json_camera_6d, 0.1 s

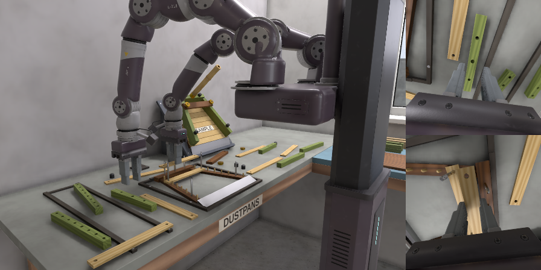R -107 95 1084, 2 98 20, -76 -12 64, 26. L -220 133 875, 1 98 20, -60 16 -78, 33. Base. Camera 388, 0 -98 -20
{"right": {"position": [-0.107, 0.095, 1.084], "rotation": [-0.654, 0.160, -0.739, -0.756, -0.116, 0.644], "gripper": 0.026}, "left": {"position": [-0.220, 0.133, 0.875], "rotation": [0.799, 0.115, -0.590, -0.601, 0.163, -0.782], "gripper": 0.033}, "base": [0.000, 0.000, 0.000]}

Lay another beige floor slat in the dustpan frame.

{"right": {"position": [-0.107, 0.115, 1.089], "rotation": [-0.654, 0.156, -0.740, -0.756, -0.123, 0.643], "gripper": 0.000}, "left": {"position": [-0.220, 0.133, 0.874], "rotation": [0.799, 0.115, -0.590, -0.601, 0.162, -0.783], "gripper": 0.033}, "base": [0.000, 0.000, 0.000]}
